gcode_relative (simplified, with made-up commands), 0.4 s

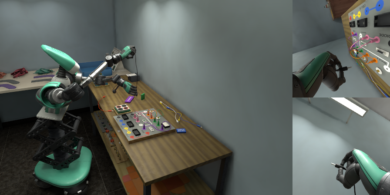R 683 -100 1325, 80 47 -37, 40 4 92, 1, tips 18 35 106, 19 56 107, 7 45 63, -10 43 56, -22 42 51. L 697 -143 1013, 90 1 -43, -1 100 -1, 0, tips 16 -35 106, 19 -55 106, 7 -45 63, -10 -43 56, -22 -42 51. Base. Camera 582 -1669 1667, 11 91 -41, 99 -12 0

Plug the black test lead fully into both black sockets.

T1 G91 G1 X-13.7 Y-34.4 Z-70.9 A-9.6 B9.9 C4.1 S0.0
T1 M100 (thumb) 0.9 6.5 -3.4
T1 M100 (index) 1.4 -5.7 -4.2
T2 G91 G1 X-7.8 Y0.2 Z-14.0 A0.0 B1.7 C0.6 S0.3
